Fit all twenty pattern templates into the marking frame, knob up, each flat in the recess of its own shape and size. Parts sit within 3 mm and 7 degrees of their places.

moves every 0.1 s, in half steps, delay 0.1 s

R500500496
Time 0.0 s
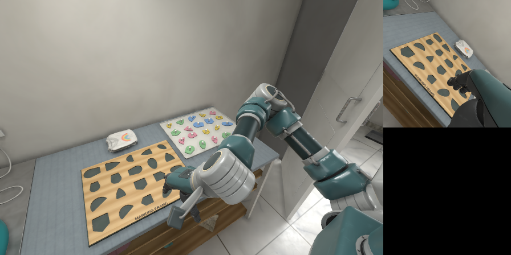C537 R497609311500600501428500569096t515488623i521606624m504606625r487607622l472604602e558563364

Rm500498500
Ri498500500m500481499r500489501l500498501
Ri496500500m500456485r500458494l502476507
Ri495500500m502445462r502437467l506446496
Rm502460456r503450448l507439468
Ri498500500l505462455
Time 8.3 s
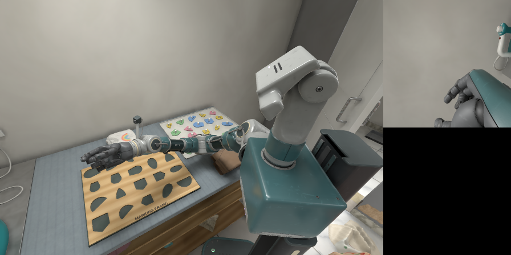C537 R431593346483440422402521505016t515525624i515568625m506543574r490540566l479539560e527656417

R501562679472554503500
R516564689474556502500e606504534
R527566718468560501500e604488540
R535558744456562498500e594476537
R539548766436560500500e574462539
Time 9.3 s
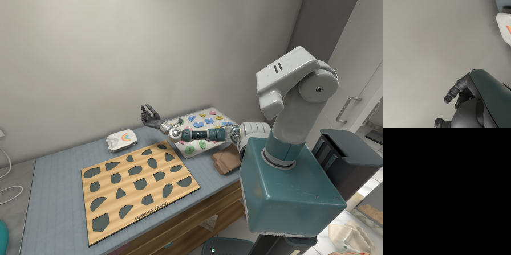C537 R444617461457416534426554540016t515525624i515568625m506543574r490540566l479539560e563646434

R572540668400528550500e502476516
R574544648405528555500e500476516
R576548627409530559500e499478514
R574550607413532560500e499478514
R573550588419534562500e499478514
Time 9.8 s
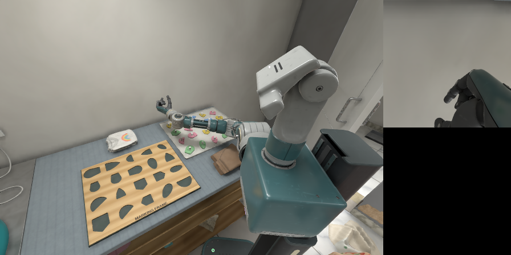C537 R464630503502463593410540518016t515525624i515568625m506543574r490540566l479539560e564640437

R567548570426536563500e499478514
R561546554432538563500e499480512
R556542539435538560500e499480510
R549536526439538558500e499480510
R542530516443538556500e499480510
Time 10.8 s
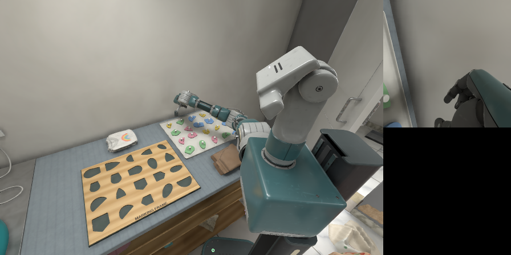C537 R487653519530581550424489564016t515525624i515568625m506543574r490540566l479539560e565630443

R509502487465528533500e499486506
R505498485467526531500e499486506
R503496486470524527500e498488504
R503494488474522523500e498490504
R503494488478518520500e498492504
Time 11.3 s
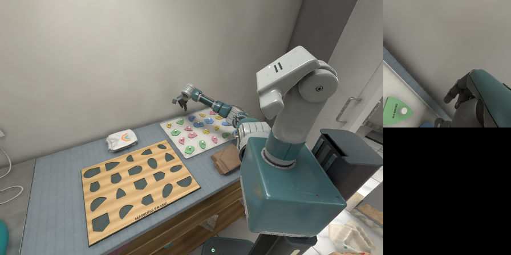C537 R488654514511598515446493584016t515525624i515568625m506543574r490540566l479539560e565627444

R501494490480516518500e498490504
R501492490483512514500e498492502
R501492492489510509500e496494502
R501496492493506507500e498496502
R502496496496504504500
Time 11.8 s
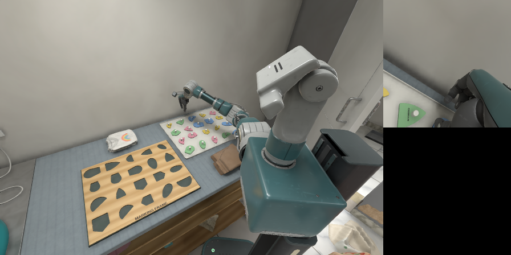C537 R487653512501600501455500590016t515525624i515568625m506543574r490540566l479539560e565626444

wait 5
R502498496
hold
hold
hold
R504516498
R504536498
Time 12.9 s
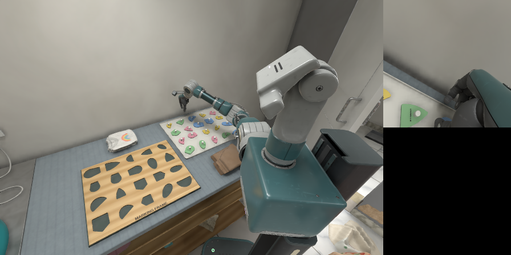C537 R487653512500600500456500590016t515525624i515568625m506543574r490540566l479539560e565626444

R504556498
R504564498
R504558498498498500500
R502542498
R502522498500500500500
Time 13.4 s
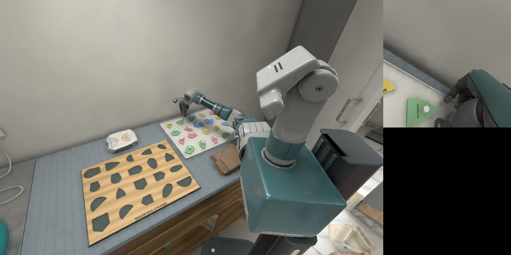C537 R487667512500600499455501590016t515525624i515568625m506543574r490540566l479539560e565632442

hold
hold
hold
R495498494
R491500493
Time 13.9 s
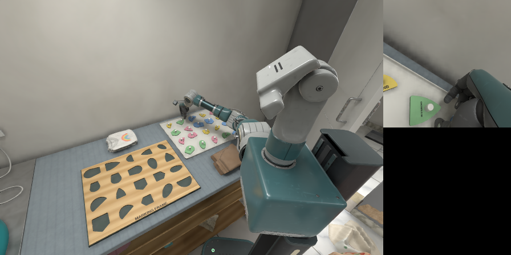C537 R487669512500600499456501590016t515525624i515568625m506543574r490540566l479539560e565632441

R485502491502500500500
R485504491t500503500i500498500
R487508493
R493510495t500507499i501494499m500500498r500500498l500500498
R498514496t499500500i500501500m499500500r500500501l501500500
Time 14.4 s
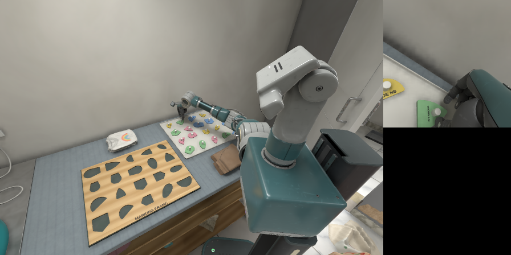C537 R483672511500600500456500590009t515530624i515565625m506543573r490540565l479539559e563633441

R500514496t500504499i500497499m500500499r499500500l500500499
R502514496t500499501i500501501m500500501r500500501l500500501
R504512498t500502500i500499500
R504508498t500505499i500496499m500500498r500501498l500500498
R502506498t500504500i500497500m500500501r500500501l500500501
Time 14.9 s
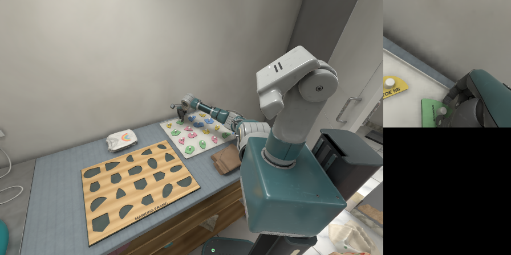C537 R483675511500600500456500590007t515531624i516564625m506543573r490540565l479539559e563634441

Rt500503501r500500501l500500501
Rt500502501i500499501
Rt500504500i500497500
Rt500506499i500496500
Rt500506500i501495500
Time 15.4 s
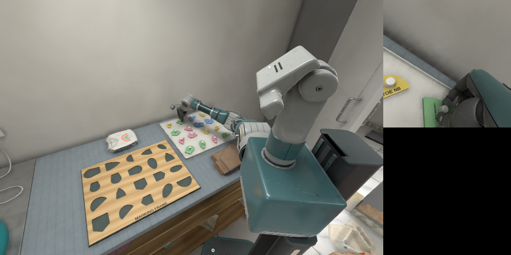C537 R483675511500600500456500590001t515536625i515561626m506543574r490540566l478539560e563634441

Rt500504499i500496499m500500499r500500499l501500499
R502494498t501507497i501493497m500500497r500500497l501500497
R502472496500496500500
R501448490500492502500t500510497i501491498m500500497r500500497l501500497
R498446456500480502500m500500497r500500497l500500498
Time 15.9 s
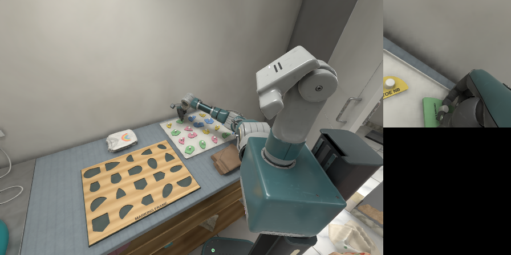C537 R483669509500600500452500588000t515537624i515560626m506543571r490540563l479539556e564633441

R494462416500468500500m500500497r500500497l500500498
R490476390500462500500t501508498m500500497r500500497l500500498e541518486
R487480383500462500500e539520484
R487486379498462500500m500500497r500501498l500501498e533520485
R487488379498460500500
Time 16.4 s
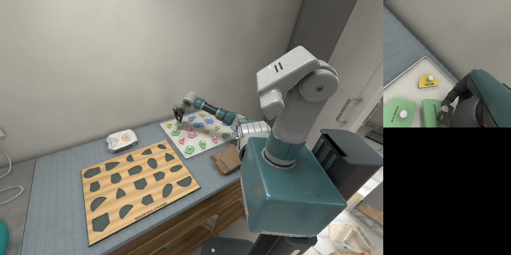C537 R480663482500600501427499568000t514537625i515560626m507544567r490541559l479540553e573637438

R487490379498460500500
R487492379498460500500t502509497m500501498r499501499l500501499
R489502379498460500500
R486508377498460500500
R486514377498462498500
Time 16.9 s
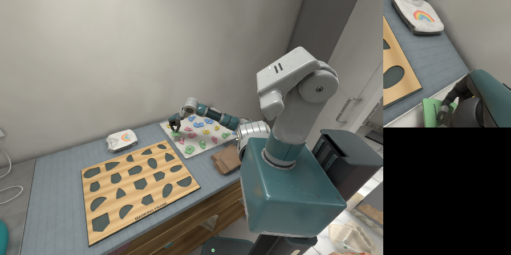C537 R476664451499600501408499538000t515537625i515560626m507545565r490542558l478541552e578641434

R487512379498462498500e504500498
R487514383498462500500e500498500
R488514389498464500500
R490520411500470500500
R492520436500478500500
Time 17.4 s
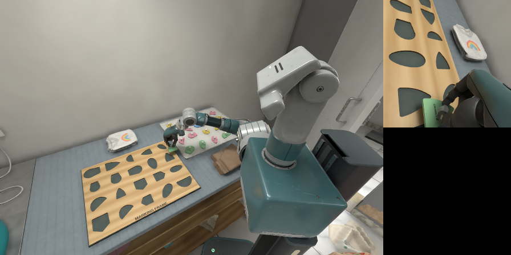C537 R473668424500600501400500509000t515537625i515560626m507545564r490542558l478541552e577641435

R499516466498488500500
hold
hold
hold
hold
hold
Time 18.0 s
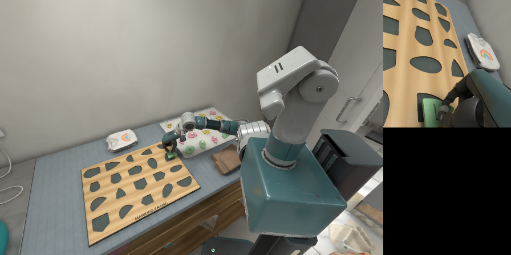C537 R473669422500600500400500506000t515537625i515560626m507545564r490542558l478541552e576642434

R500498500
R498498500
hold
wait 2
R497502492496500500500
R493504489490502501500
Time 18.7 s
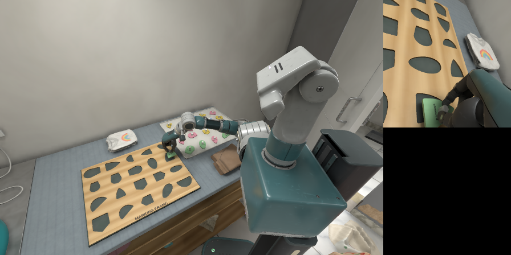C537 R473670422500600499400500506000t515537625i515560626m507545564r490542558l478541552e576642434

R491506487488504499500
R491506489488504499500
R495508492490502499500
R499510494492500499500
R500510496496500500500
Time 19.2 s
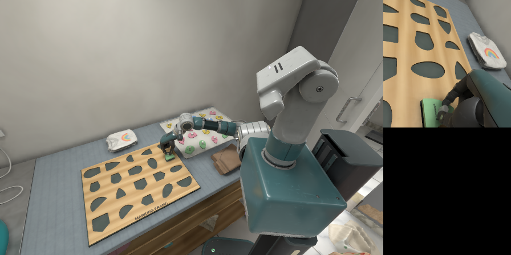C537 R471672420501599489400502508000t515537625i515560626m507545564r490542558l478541552e574643434

R500508498
R500506502
R500504502504500502500
R502506498515500509500
R505510491523500514500
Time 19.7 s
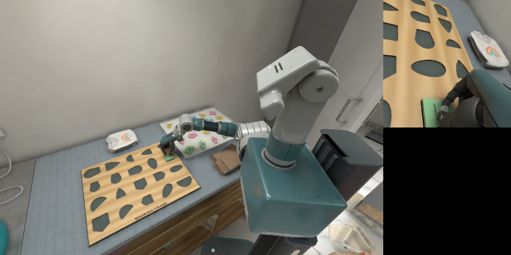C537 R470674420498600493400499508000t515537625i515560626m507545564r490542558l478541552e575645433

R505506491517500510500
R504502496
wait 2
Rt501506499i501493498
Rt500502499i500498499
Rt500499500i500501500
Rt500499500i500501500
Rt500498500i500502500
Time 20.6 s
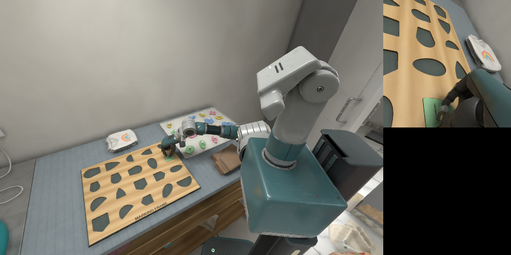C537 R471675420494600500401494508003t515536625i515562626m507545564r490542558l478541552e578646431

Rt500498500i500502500
Rt500494500i499505500m500500502r500500501l500500501
Ri499503500m500499505r500499504l500500503
Rt500495500i500501500m500500504r500499504
Rt500497500m499501504r500500504l500500503
R500494498t500496499m499501503r500501503l501498503
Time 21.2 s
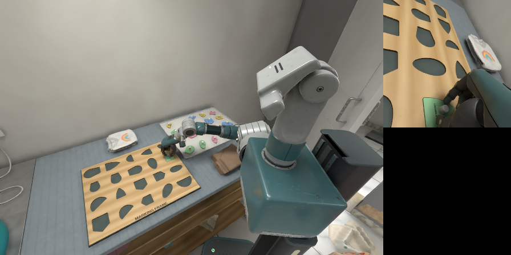C537 R471675420494600500401494508010t515530625i515566626m507544569r490541562l478541555e578646431

R500472498502502500500t500495500i500503500m500500502r500500502l501498503
R502448504502506498500m500500502r500500502l501499503
R511438533500512496500m500500502
R522440566497518494500r500500501
R531448592497522494500r500499501
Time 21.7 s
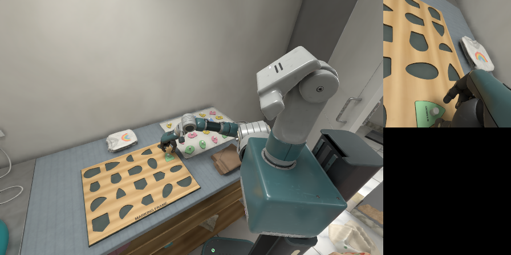C537 R472665424496600500401496514017t515525625i515568626m506545572r490541565l479539559e577642434

R534456601500522496500m500499501
R536464605502522496500
R536468605502522496500m500499501
R536472605500522496500
R536476607500522498500
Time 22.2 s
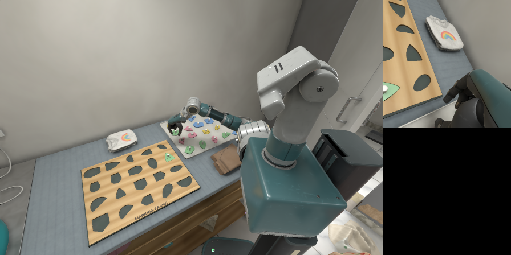C537 R480655451499600500406499533017t515524625i515568626m506544574r490540566l479539559e579639435

R536482609502522500500
R536490609502522500500
R536502607502522500500
R536512607502522500500e499486508
R536520607502520500500
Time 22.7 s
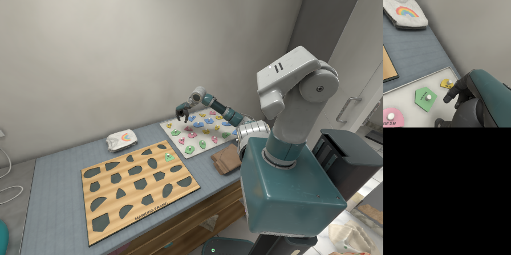C537 R489653479500600500414500551016t515524625i515568626m506544574r490540566l479539559e579638436

R538522607502520500500
R536526605502522500500
R534532601502522500500
R533540597502522500500
R531544592502520500500
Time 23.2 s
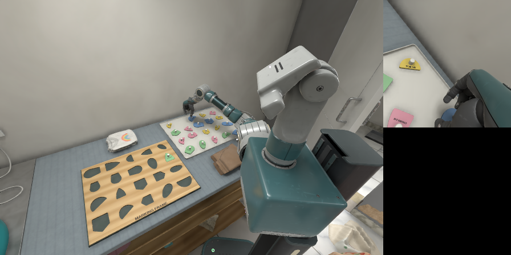C537 R498660507500600500425500566016t515524625i515568626m506544574r490540566l479539559e576634439

R525540572502518500500
R519528550502512500500
R510514523502506500500
R503504506
hold
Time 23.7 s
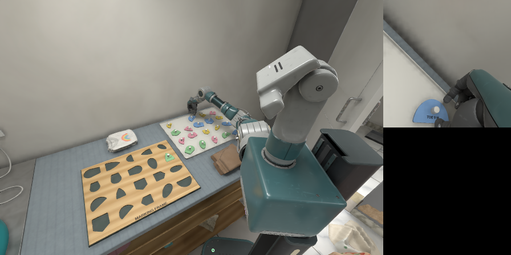C537 R503668522500600500433500574016t515524625i515568626m506544574r490540566l479539559e572632441

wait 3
R502498496
hold
R502498496
hold
hold
R498506500t500502500i500496499
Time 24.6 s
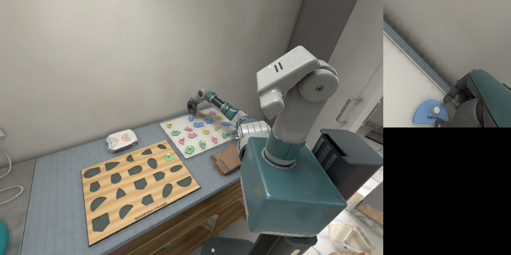C537 R503668522500600500433500574016t515524625i515568626m506544574r490540566l479539559e572632441

R494514503t501507499i501492498m500500499r500500499l500500499
R494522503t500503500i499498500m500500501r500500501l500499500e490494505
R496524500t500503499i500498499m500501500r501500500
R500524498t499500500i499502500m500500501r500500501l500500501
R500520498500500500500t500501500i500498500
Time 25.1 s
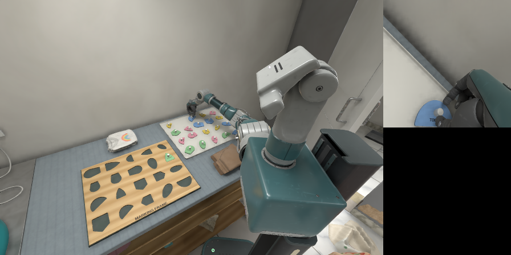C537 R502673523500600500433500574009t515529624i515564625m506544574r490540566l479539560e570632441

R502516498t500503501i500498501
R502510498t500504500
Rt500505500i500495500
Rt500503500i501495500
Rt500500499i501494500
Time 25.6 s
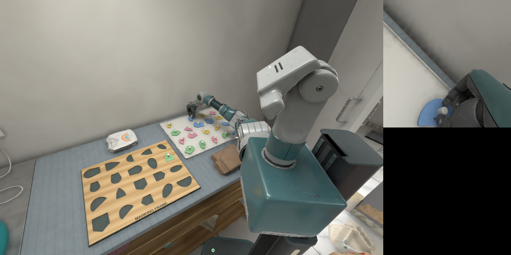C537 R502676523500600500433500574004t515532625i516559626m506543575r490540566l478539560e570633441

Rt500499500i501494500
Ri500494500
Rt500505499i500496498m500500499r500500499l501500499
R502498496t501511497i501494497m500500497r500500497l501500497
R502478496
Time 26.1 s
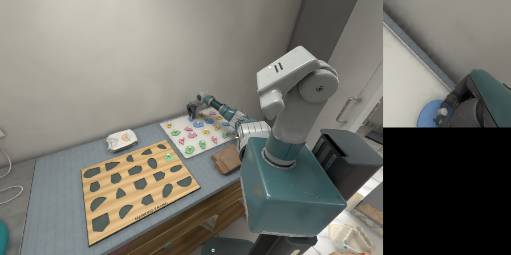C537 R502676523500600500433500574003t515532624i516556626m506544573r490540565l479539559e570633441

R501454490500494500500t501511498i501493498m500500497r500500497l501500497
R498440462500474500500t501508498m500500497r500500497l501500497
R497446428498454500500i502491497m500500497r500500497
R498460396498442500500
R497472378498436500500m500500497r500501497l500501498
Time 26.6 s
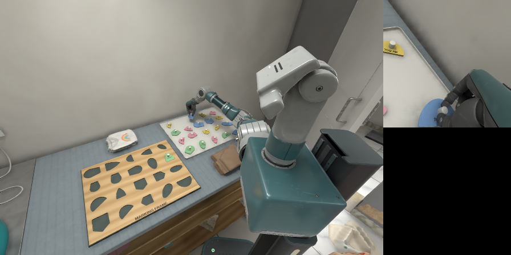C537 R501664511500600500415500553002t515533624i517556626m506544569r490540561l479539555e576634439

R496482368498434500500
R494482368498434500500
R496484368496436500500m500501497r500501499l500501499e526518481
R495486366496436500500e523512484
R495486366496434500500e517510486
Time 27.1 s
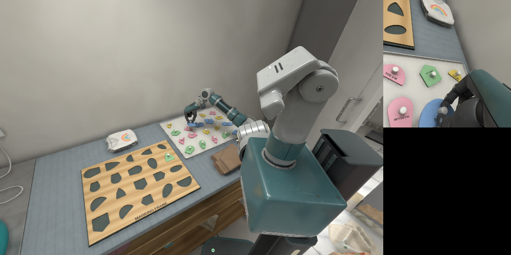C537 R500661477501600501400501500002t515533624i517556626m506545565r490541558l479541553e584640433

R493486366498434500500r499501499e509508491
R493490366496434500500e505506493
R493494366496436500500e502504496
R493500366496436500500
R493506366498434500500
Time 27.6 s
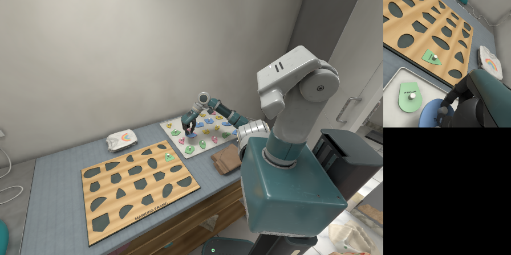C537 R499659444501600501416501446002t515533624i517556626m506545564r490542558l478541552e586642431

R493510366498434500500
R493510366498434500500
R493512366496436500500
R493512366496436500500
R493514366498436500500e449474531
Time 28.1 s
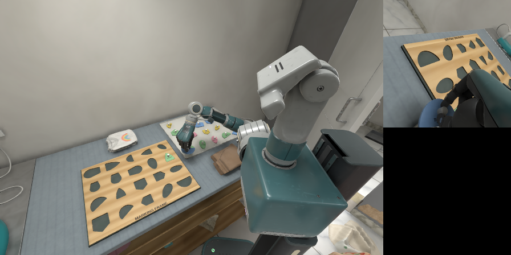C537 R497662410500600501458501409002t515533624i517556626m506545564r490542558l478541552e580640434

R491514366498436500500
R492516372498438500500t502509498i500492498
R495518384498444500500
R498520410498456500500
R498520438496468500500
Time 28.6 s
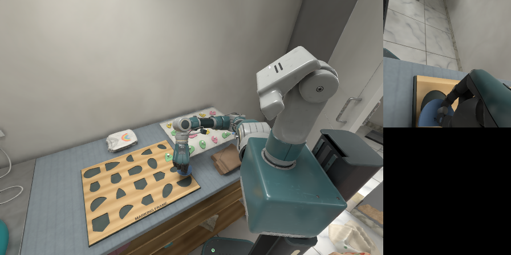C537 R496666381501600501508501400002t515534624i516557626m506545564r490542558l478541552e561635440

R499512466496482500500
hold
hold
hold
hold
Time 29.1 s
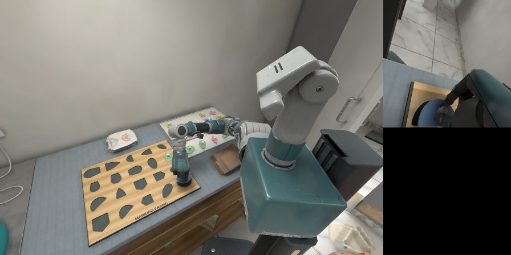C537 R496668377501600500515499401002t515533624i516557626m506545564r490542558l478541552e557638439

hold
R502500500
hold
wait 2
R502508496499504494500
R501516494497506486500
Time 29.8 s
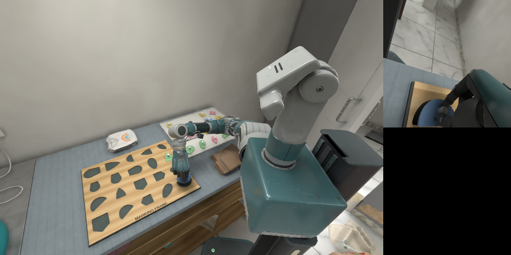C537 R496669378502600499514499401002t515533624i516557626m506545564r490542558l478541552e557638439

R501522494495508484500
R500520496495506488500
R502516498
R502510498500500498500
R500506498
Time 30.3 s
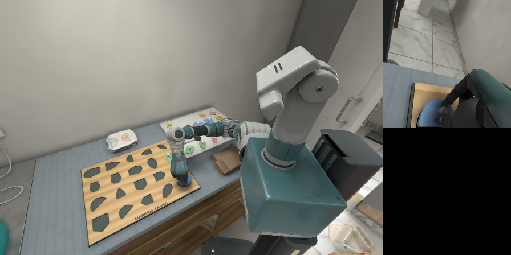C537 R496673377511599496510495401002t515533624i516557626m506545564r490542558l478541552e557641437

R496502498500500504500
R500506498501502514500
R508512497500500524500
R510508499500500520500
hold
